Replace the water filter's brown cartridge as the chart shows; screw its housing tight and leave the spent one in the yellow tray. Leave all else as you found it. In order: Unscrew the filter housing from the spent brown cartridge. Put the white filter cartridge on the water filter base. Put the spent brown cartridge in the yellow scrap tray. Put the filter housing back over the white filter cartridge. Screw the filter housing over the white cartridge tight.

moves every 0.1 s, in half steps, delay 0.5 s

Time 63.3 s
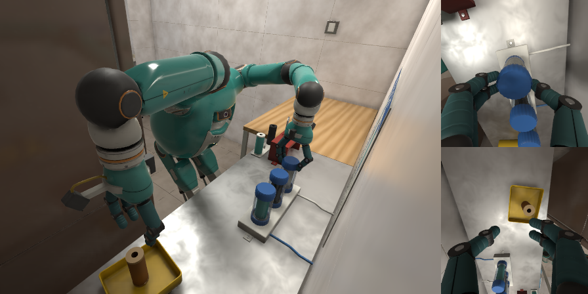C531 R470581313500600500422500562049t500467645i512532646m488533646e498528382 L567603399500600501543501410047t500533645i512468646m488470646e577546473

L504502496497606500500
L504500496499608501500
L504502496500608500500
L503502494500608500500
L503502494499608501500
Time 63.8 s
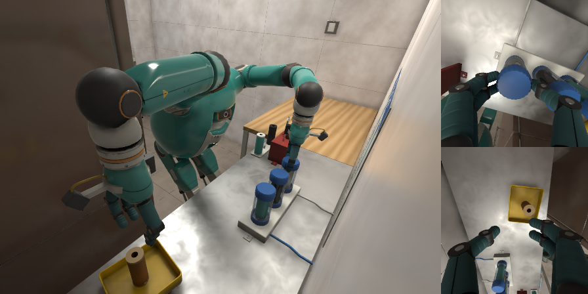C531 R470581313500600500422500562049t500467645i512532646m488533646e498528382 L567603399500600501447501415047t500533645i512468646m488470646e578548473

L503502494499608501500
L500502494499608501500
L500502494500606500500
L500502494500594500500
L500502494500580500500
